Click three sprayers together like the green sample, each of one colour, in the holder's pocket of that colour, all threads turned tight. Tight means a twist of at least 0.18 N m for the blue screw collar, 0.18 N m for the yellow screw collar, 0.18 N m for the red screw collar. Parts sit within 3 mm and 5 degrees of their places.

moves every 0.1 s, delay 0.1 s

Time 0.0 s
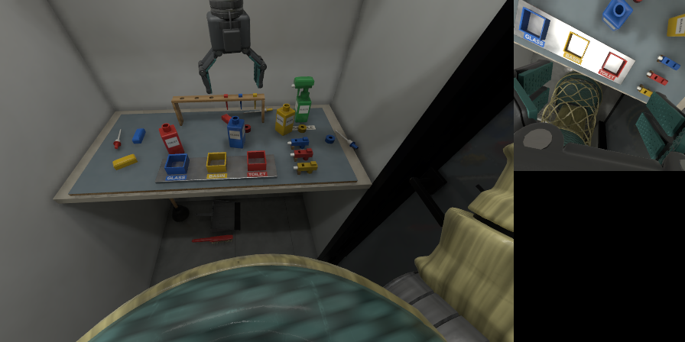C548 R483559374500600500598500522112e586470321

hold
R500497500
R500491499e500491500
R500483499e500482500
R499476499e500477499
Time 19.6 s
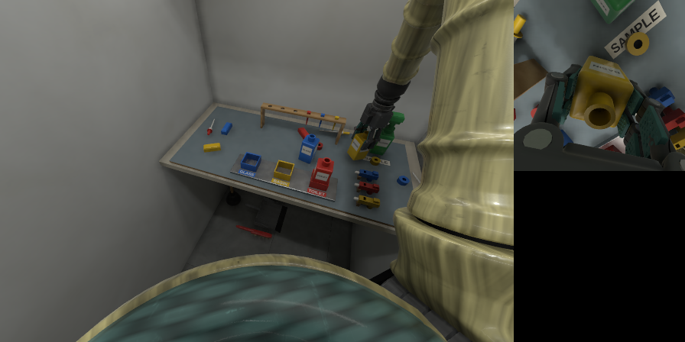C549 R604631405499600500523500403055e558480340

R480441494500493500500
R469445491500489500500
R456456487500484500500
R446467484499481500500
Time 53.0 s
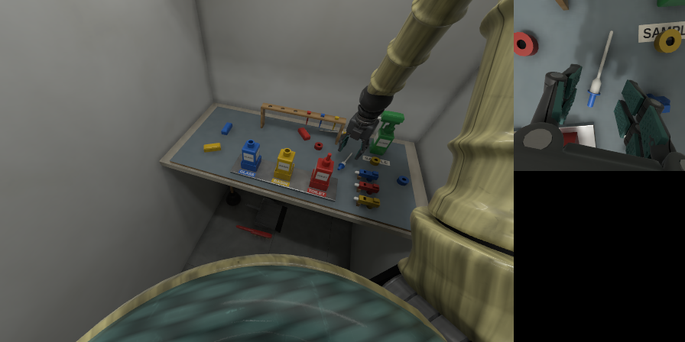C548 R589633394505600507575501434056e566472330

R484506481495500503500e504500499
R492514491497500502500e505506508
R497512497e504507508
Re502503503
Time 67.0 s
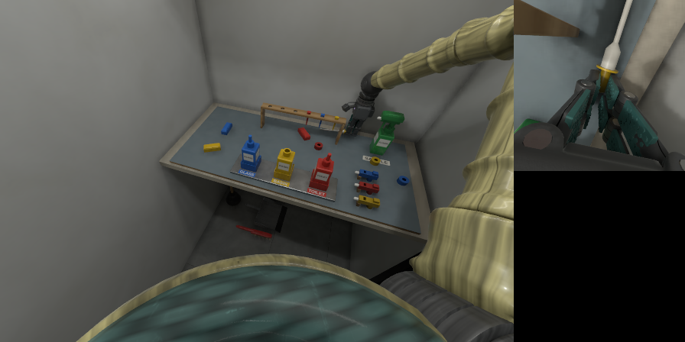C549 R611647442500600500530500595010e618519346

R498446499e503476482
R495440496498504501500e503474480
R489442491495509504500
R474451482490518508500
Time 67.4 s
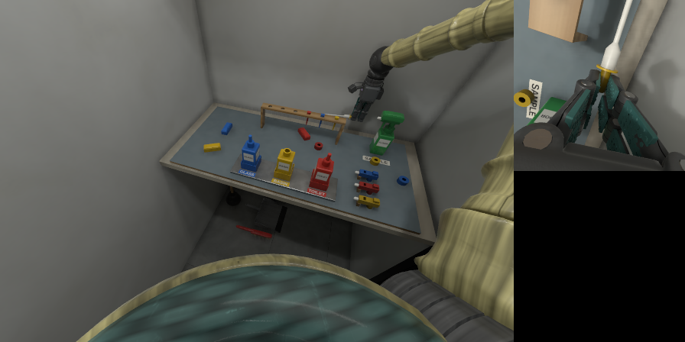C548 R609624441498600499534502594010e619509339

R462463472485527512500
R454471466480532513500
R451475465476534513500
R448476464472534512500
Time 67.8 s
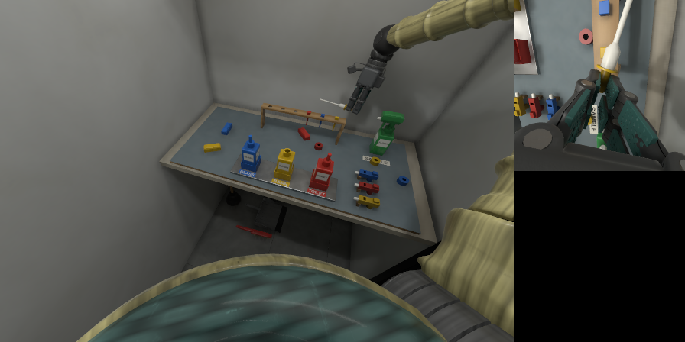C548 R593608429478596481565529570010e617500333

R448477464470533510500
R449476464468531507500e491494501
R448476463466529505500
R448476464464527504500
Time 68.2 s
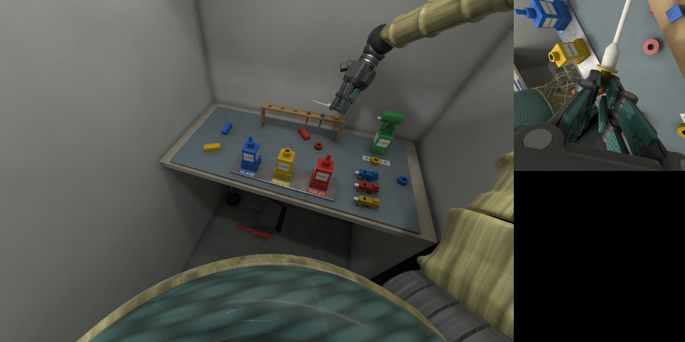C548 R571598414452578459581557514010e613496333

R448476464462525502500
R449476465461521501500
R450475464459519500500
R450476465458516498500
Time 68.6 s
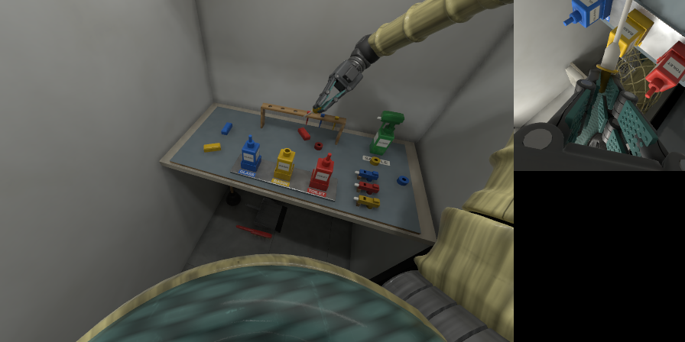C549 R549587398433549444574549455010e606491333

R452477466459513497500
R459483471464509498500
R468490477470505498500
R479503486480502499500
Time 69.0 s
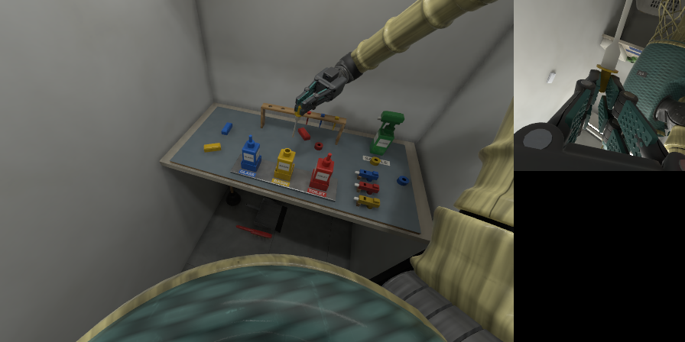C548 R530578385424518437565512425010e597487335

R488514493490501500500
R495511497496501500500
R499504499
hold
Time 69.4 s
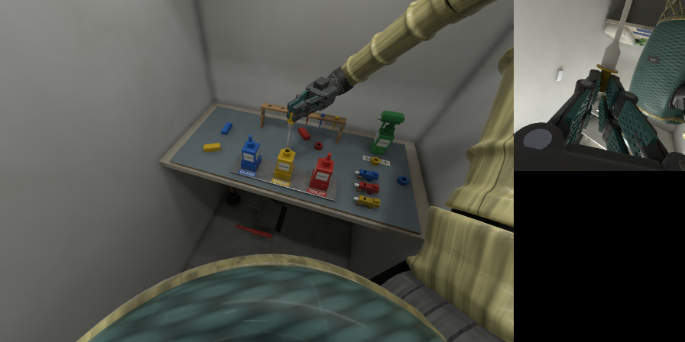C549 R526582382424509436564500423010e593490339

hold
R500507500499500500500
R502514499
R501522499
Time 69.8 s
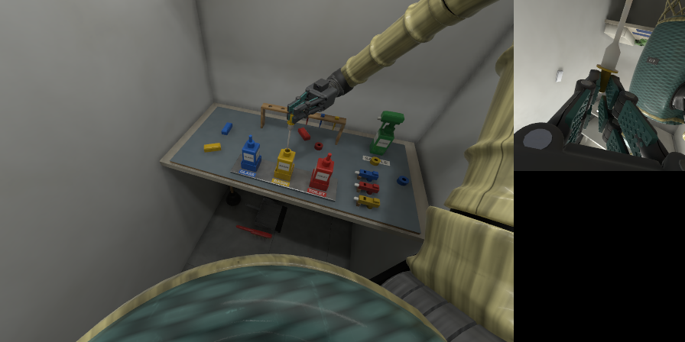C548 R526584382424509436564500423010e594491340

R501528499
R500532500
R500532500e495517516
R500527500
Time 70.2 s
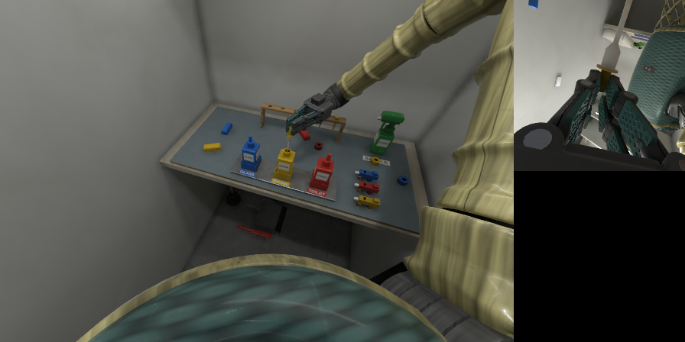C549 R526596382424508436564500423010e594498346

R499521500
R499511499
R500503499
R499500499
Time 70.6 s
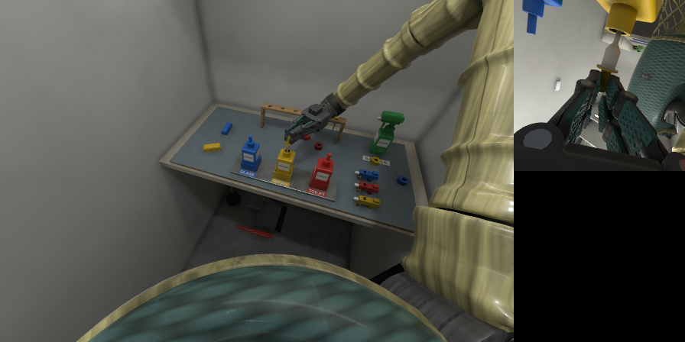C549 R526604382424508436564500423010e592503350

hold
hold
hold
R500501501
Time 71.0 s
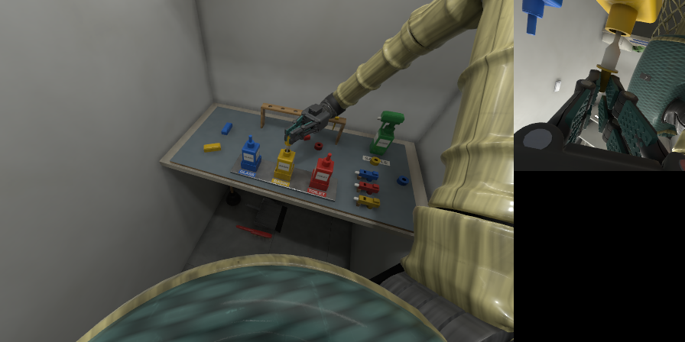C549 R526604382424509436564500423010e592503350

R500504501
R500507501
R500508501
R500509500
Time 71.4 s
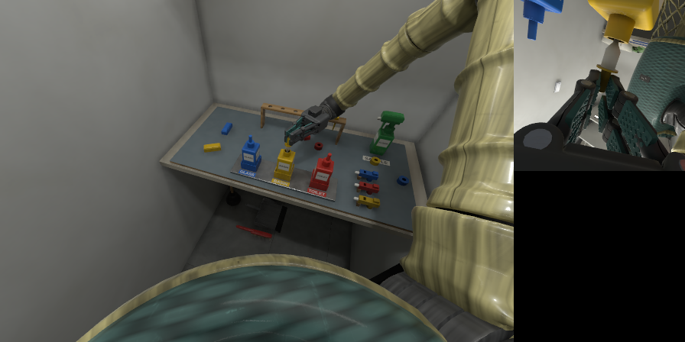C549 R526606382424509436564500423010e592504351

R500509499
R499509499
R499508500
R499507500
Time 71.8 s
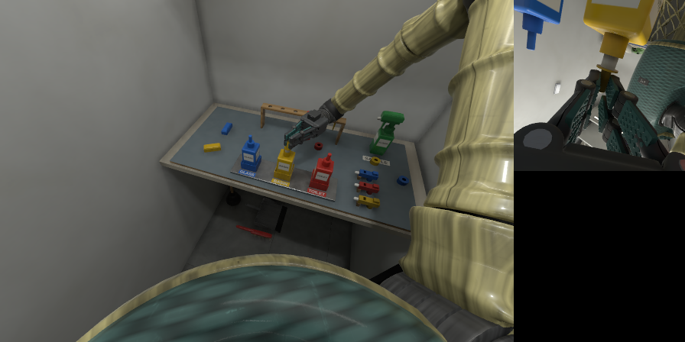C548 R526610382424508436564500423010e592507353

R500507500
R499506499
hold
R499500500500500499526
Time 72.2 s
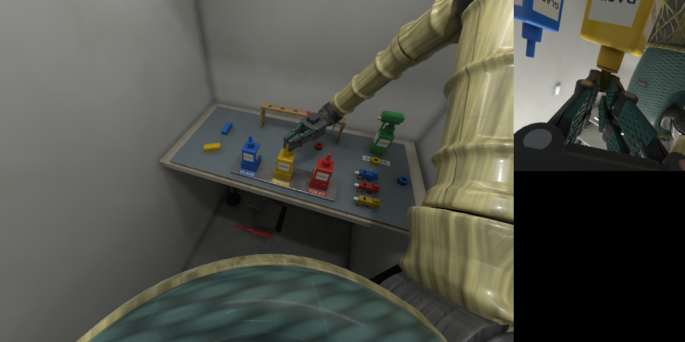C549 R526613382424508436564500423010e592509355

hold
hold
hold
hold
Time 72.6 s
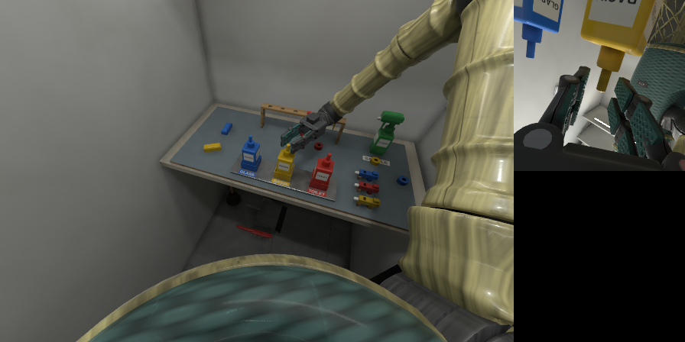C549 R526613383424509436564499423036e592509355

hold
R499487499
R500475499501500500525
R505470500503500499500
R513474501506499497500
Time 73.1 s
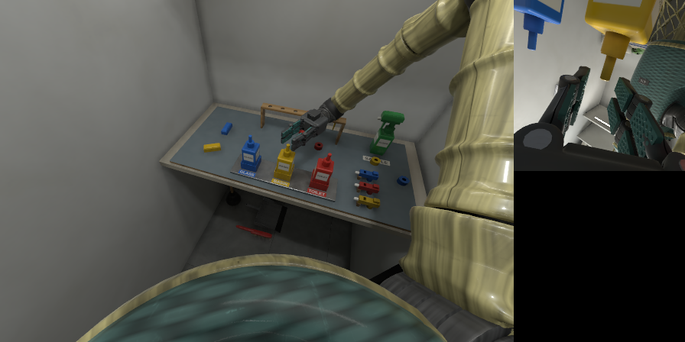C549 R526608382424509436564500423036e592505352

R529490504512498494500
R543507507519498492500
R555516509524496489500
R561519509527494487500e507480479
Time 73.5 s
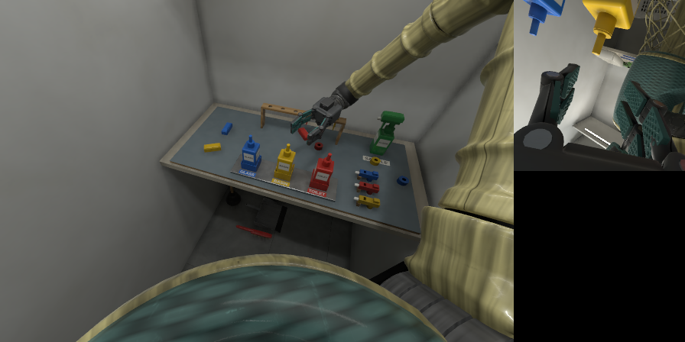C549 R538603384426527438566508425061e597496344

R563520510527493486500
R564520510527492485500
R566520510527491484500
R565520510526490483500
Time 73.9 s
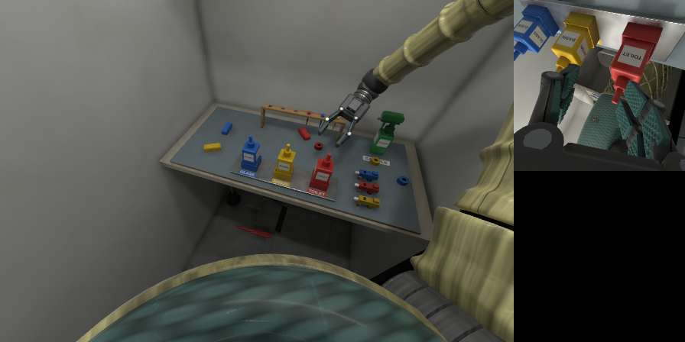C549 R566612388440563450575522437061e601489334

R565520511525488482500
R564519510524487482500
R565519510523487481500
R564519510522487480500
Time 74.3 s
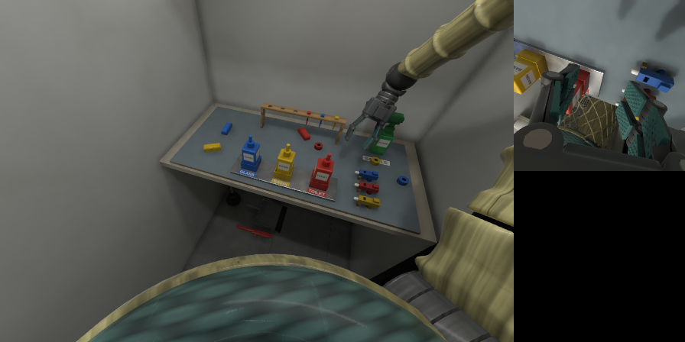C548 R590620392462587468587522456061e603483327

R560519510520488480500
R551520509516489482500
R533522506510492488500
R515523503505496493500
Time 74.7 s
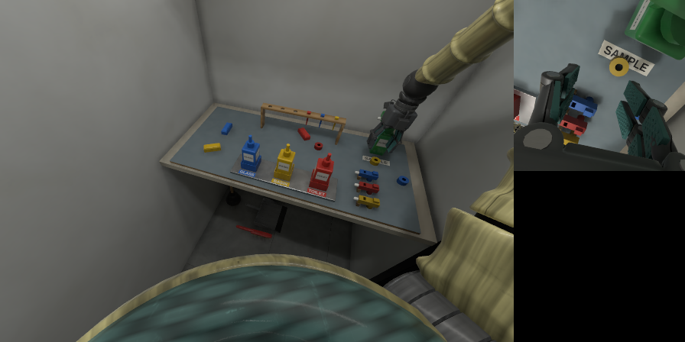C548 R620629397494600495598505479061e601481325

R505515501
R501505499501500499500
R499499499
hold
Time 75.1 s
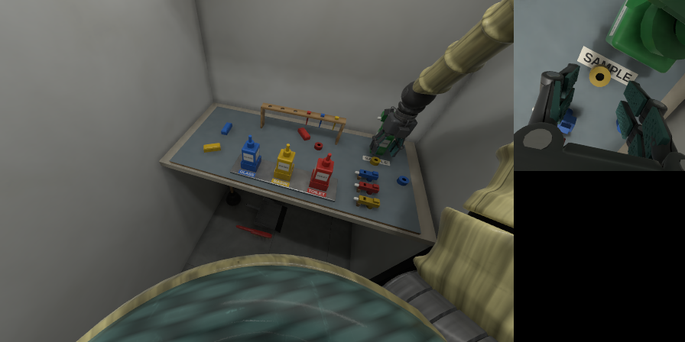C549 R624636397500600499599500483061e601483328

R498501501
R499510501
R500520500
R501528500
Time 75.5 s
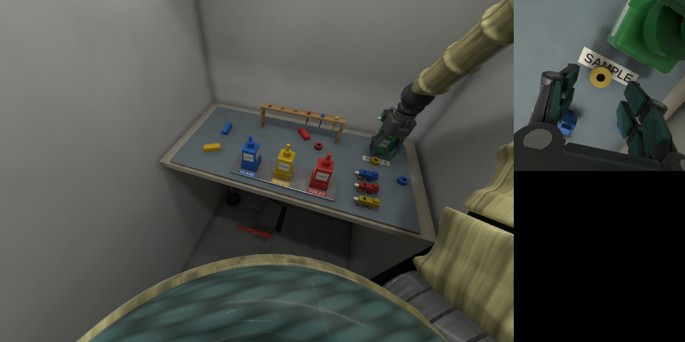C549 R624637398500600499598500483061e601484329

R501529500501500500500
R500523499
R499514499
R499505499
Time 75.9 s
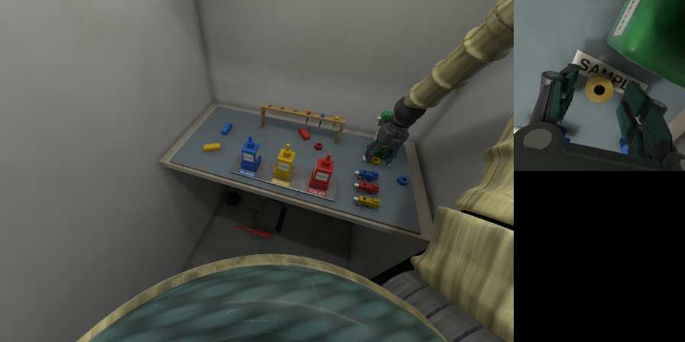C549 R624649398500600500598500483061e603491335

R499501500
hold
R499499500500500500469
hold
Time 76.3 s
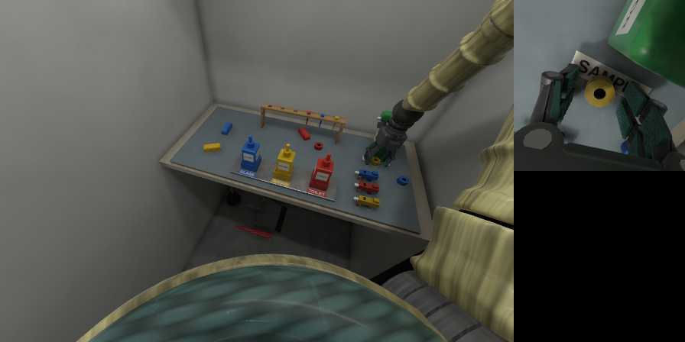C549 R624651398500600500598500483061e604492336

hold
R499500499
hold
R500500500
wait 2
R500488499
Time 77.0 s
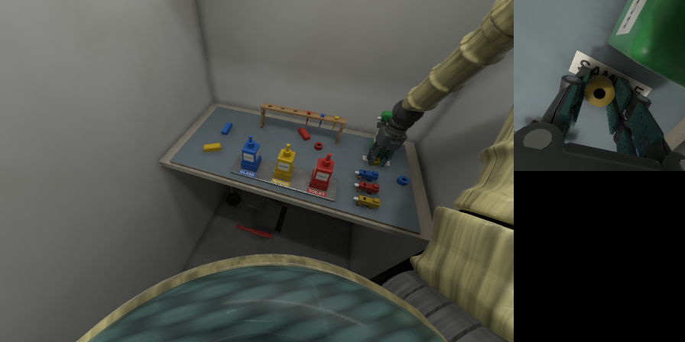C548 R624651398500600500598500483033e604492336

R497475499500497500500
R485469497500488500500
R472470494500478499500
R460473493500468499500
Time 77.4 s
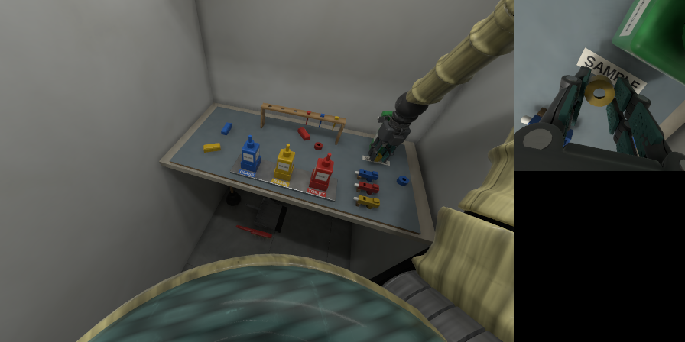C549 R623644398499600500599501487033e602486331

R450476492499459500500e498482479
R446477490499455501500
R446477490499455501500
R445477491500455501500
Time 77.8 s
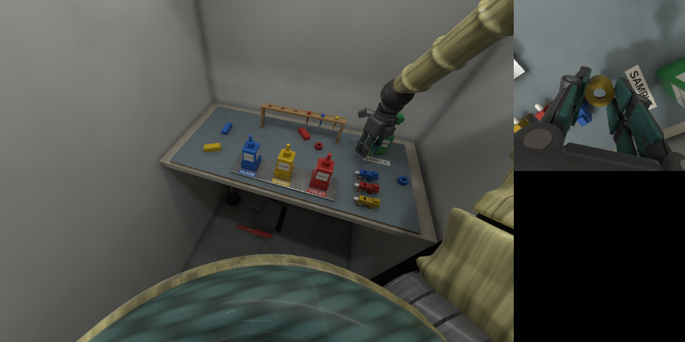C549 R601632394500600500589500546033e600477322

R444477491500455500500
R444477490499455500500
R443477490499454501500
R445478490499455501500
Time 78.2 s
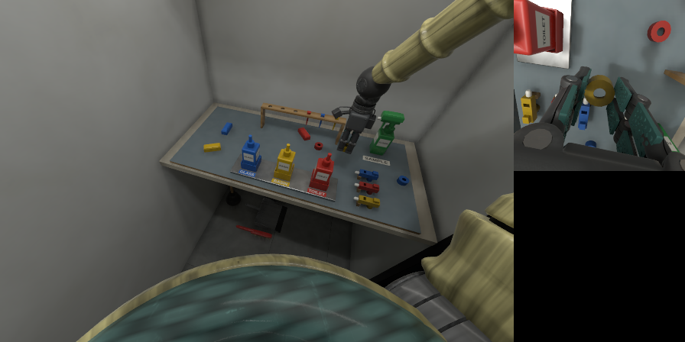C548 R577621390501600500539499592033e599472315

R445478491499455501500e514504495
R444477491499454501500
R445478491499455501500
R445478491499456501500
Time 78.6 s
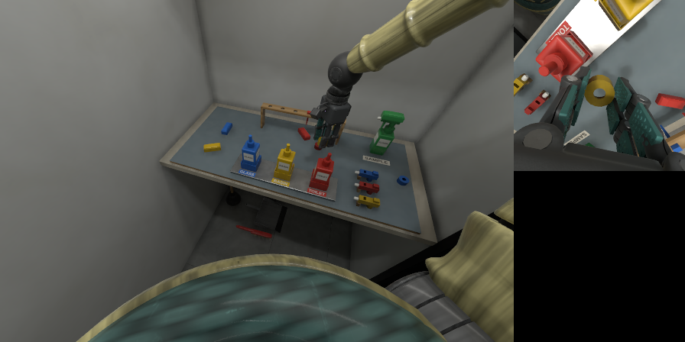C548 R553611386501600500471500596033e603473313

R446479491499457501500
R454484492500463502500
R464492493499471502500
R477504496499481501500
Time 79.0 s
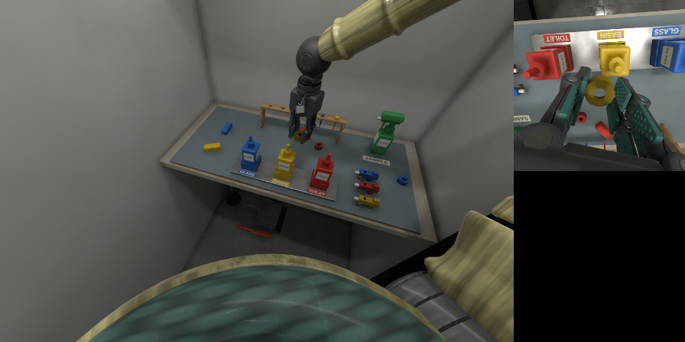C548 R531603382501600501420501560033e603475317

R487514498500490501500
R494512499500496501500
hold
hold
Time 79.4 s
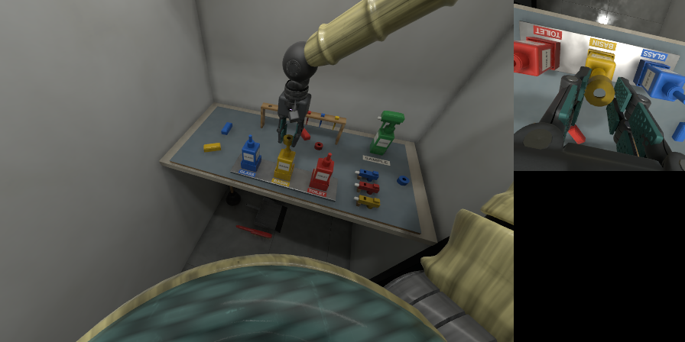C549 R524606381500600500410500543033e601478321

hold
hold
hold
R500501500
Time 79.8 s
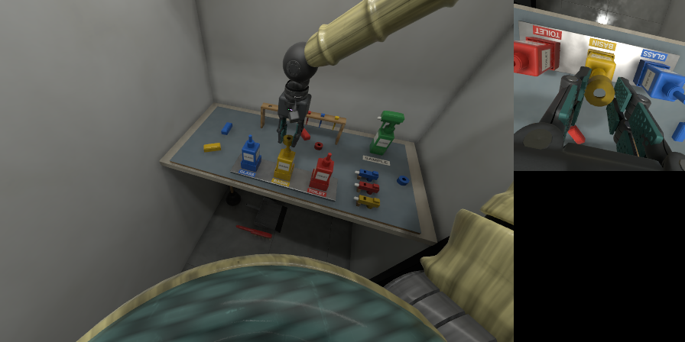C549 R524606381500600500410500543033e601478322

R501501500
hold
hold
hold
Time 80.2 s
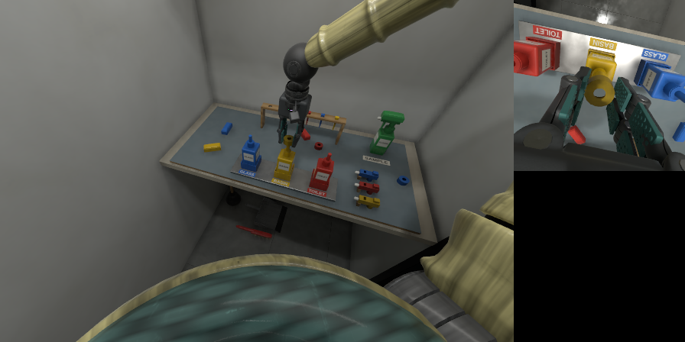C549 R525606381500600500410500543033e601478322

R499503500500505500500
R499507501500510500500e493499504
R499512501500508500500
R500515500
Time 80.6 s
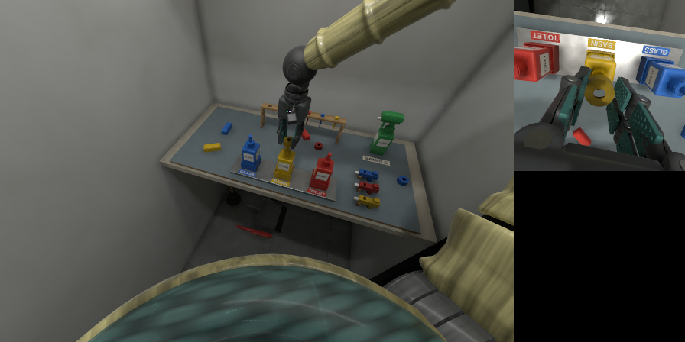C548 R524608381500600500413500550033e600478323

R500514499
R500511500
R500511500
R499512500
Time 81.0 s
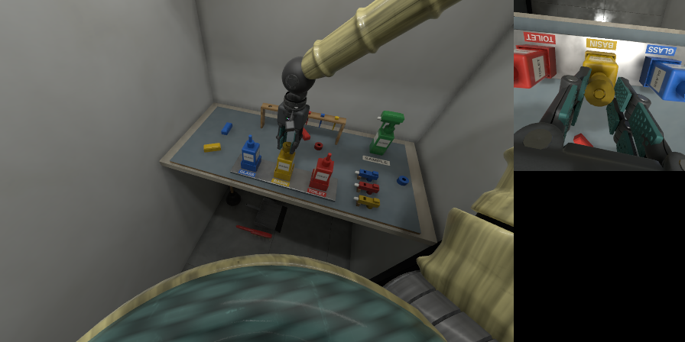C548 R525614382500600500415500552033e597479326

R499510500
R499508500500503500504
R500508500500517500500
R500507500500534500500
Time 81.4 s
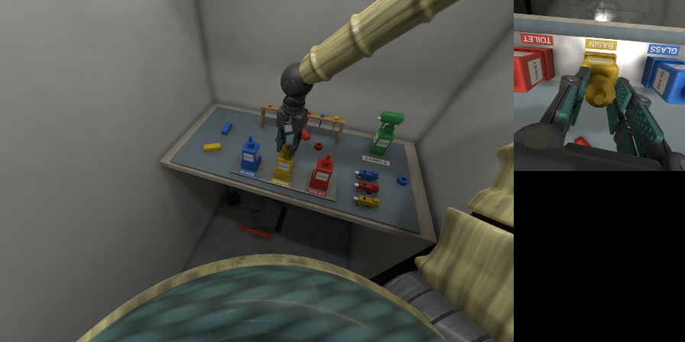C548 R524617382501600500417501556034e595479328

R499504500501547500500
R499501499501555500500
R500501499500559500500
R500501500500558500500
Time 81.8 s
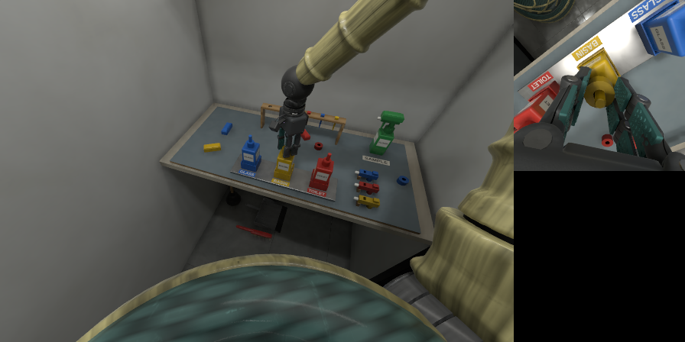C548 R524618382500600501476499597033e580471325

R500501500500559500500
R499501500500559499500
R500502500499559499500
R500502500499558500500
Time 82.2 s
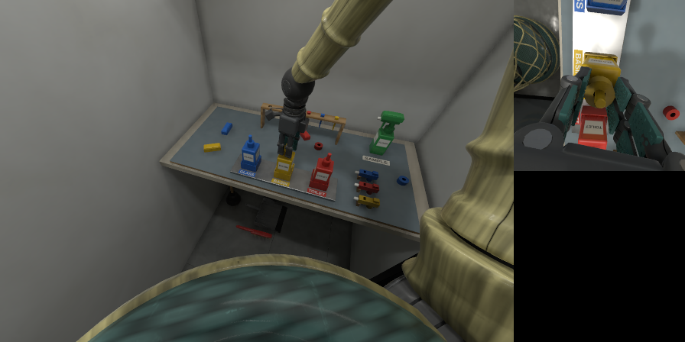C548 R524618382500600500561500579033e559464320

R499502500500558500500
R499502500500559499500e453498492
R499502500500558499500
R499502500500558500500
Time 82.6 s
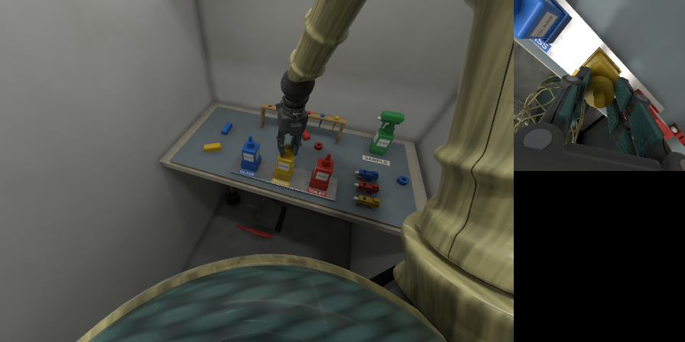C548 R525618382500600500600500504033e539461316

R500502499500559500500
R499502499500558500500
R499502500500559500500
R499502500500557500500
